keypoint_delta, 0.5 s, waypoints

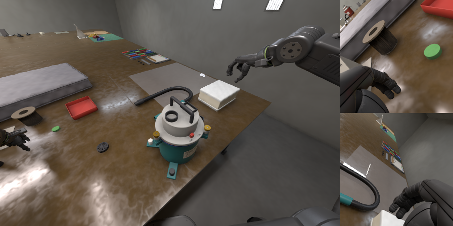R 271 215 458, -8 97 24, -34 -26 91, 32, tips 12 17 105, 20 62 105, 5 61 105, -8 34 55, -18 33 50. L -711 502 303, 0 100 1, 74 1 -67, 58, tips 13 -4 105, 20 -74 106, 5 -74 105, -9 -33 56, -18 -32 50. Base. Head -8 43. Camera 569, 0 68 73, 100 0 0

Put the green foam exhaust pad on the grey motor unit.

R502501501501500495498498503t500500500i500501500r500500499l500500500 L501499500496500504503500498i500500500m500500500r500500500l500500500 B547579414
